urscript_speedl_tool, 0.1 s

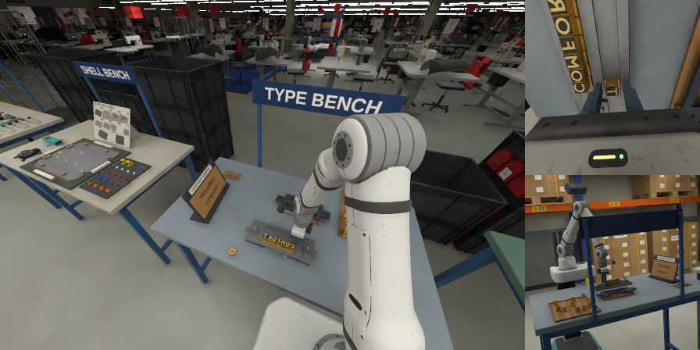R 150 707 386, 0 100 0, 38 0 93, 32. Base. Head 23 42. Camera 752, 0 67 74, 100 0 0

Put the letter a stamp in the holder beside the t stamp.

speedl(in_tool([-0.063, 0.084, -0.109, 0.00, 0.00, 0.00]), a=5)
rq_move(180)
set_base([0.000, 0.000, 0.00])
set_head([0.00, 0.00])
